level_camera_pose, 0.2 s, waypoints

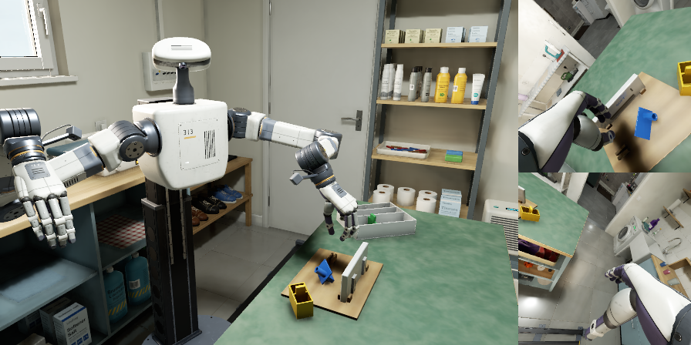R -402 330 690, 0 100 0, 70 0 -72, 96, tips 15 -12 123, 21 106 124, 4 106 125, -13 107 122, -28 104 102. L 217 471 956, 1 100 9, -76 -5 65, 22, tips 15 -28 125, 24 -66 126, 6 -65 126, -10 -40 66, -21 -40 59. Base. Camera 600, 0 30 96, 100 0 0
R400582423500600500570500428096t500500500i500500500m500500500r500500500l500500500 L554618489501600509424495565022t500500500i500500500m500500500r500500500l500500500 B500500500

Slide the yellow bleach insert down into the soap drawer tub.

L547617478503599510436494576023m500499500
